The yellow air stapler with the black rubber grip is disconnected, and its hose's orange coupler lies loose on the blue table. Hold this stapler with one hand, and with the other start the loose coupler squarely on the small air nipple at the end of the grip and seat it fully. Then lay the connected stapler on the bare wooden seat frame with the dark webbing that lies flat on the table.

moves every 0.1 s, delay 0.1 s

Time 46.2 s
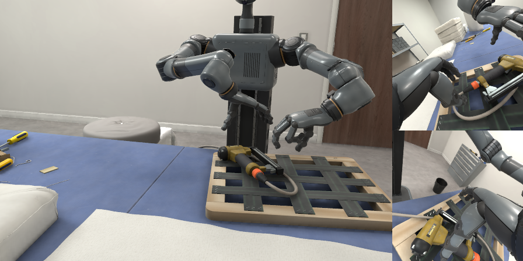C517 R543581525511599508595487527096t517470613i531622612m506623614r480623611e475541588 L567581475472594519596525515052t516488623i527419625m506419624r487460567e635540549

hold
hold
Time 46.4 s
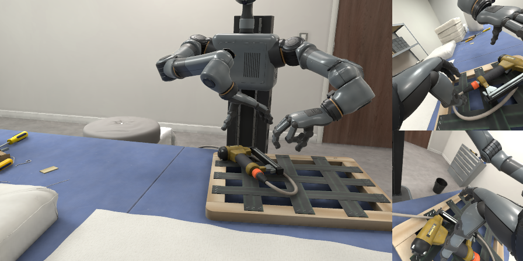C517 R543581525511599508595487527096t517470613i531622612m506623614r480623611e475541588 L567581475472594519596525515052t516488623i527419625m506419624r487460567e635540549

done
